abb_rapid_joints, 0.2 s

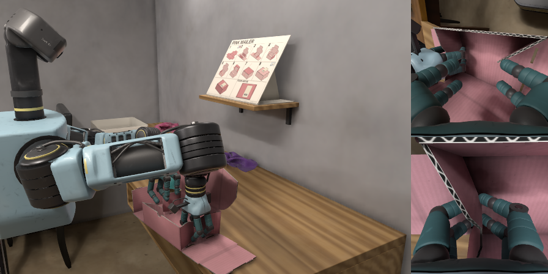R joints 102 26 -119 101 96 -65 -29, 443 -82 14, 1 -1 -100, -17 98 -1, 0, tips 18 -8 127, 19 5 127, -19 6 127, -19 -8 127. L joints 54 48 -60 121 84 -69 -15, 402 37 93, 5 -58 -81, -18 79 -58, 54, tips 19 35 118, 19 -35 118, -19 -35 118, -19 35 117. Torso joints 632. Base. Camera 42 -861 528, 47 85 -24, 87 -49 0
T_ROB_R: MoveAbsJ [101.6,25.8,-118.7,100.8,96.2,-65.4,-29.0], vmax, fine, tool0;
T_ROB_R: g_MoveTo 0.0;
T_ROB_R: Set_thumb [18.0,-8.3,127.3];
T_ROB_R: Set_index [18.6,5.4,127.1];
T_ROB_R: Set_middle [-18.6,5.8,127.2];
T_ROB_R: Set_ring [-18.6,-8.2,127.5];
T_ROB_L: MoveAbsJ [53.6,48.1,-59.9,121.1,83.5,-69.4,-15.2], vmax, fine, tool0;
T_ROB_L: g_MoveTo 54.0;
T_ROB_L: Set_thumb [18.5,35.4,117.8];
T_ROB_L: Set_index [18.6,-34.9,118.1];
T_ROB_L: Set_middle [-18.6,-34.9,118.3];
T_ROB_L: Set_ring [-18.6,34.7,117.4];
Set_torso [631.7];
Set_base [0.0,0.0,0.0];

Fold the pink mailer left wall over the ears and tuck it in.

T_ROB_R: MoveAbsJ [100.1,25.3,-119.5,99.7,95.3,-64.1,-29.3], vmax, fine, tool0;
T_ROB_R: Set_thumb [18.4,2.4,123.7];
T_ROB_R: Set_index [18.6,-10.3,119.1];
T_ROB_R: Set_middle [-18.6,-9.6,119.2];
T_ROB_R: Set_ring [-18.6,9.3,119.3];
T_ROB_L: MoveAbsJ [50.3,61.8,-52.5,127.0,93.1,-66.7,-23.4], vmax, fine, tool0;
T_ROB_L: g_MoveTo 53.5;
T_ROB_L: Set_thumb [18.5,35.1,118.6];
T_ROB_L: Set_index [18.6,-34.9,118.0];
T_ROB_L: Set_middle [-18.6,-34.9,118.2];
T_ROB_L: Set_ring [-18.6,35.7,117.5];
Set_torso [630.3];
Set_base [0.0,-0.1,0.0];
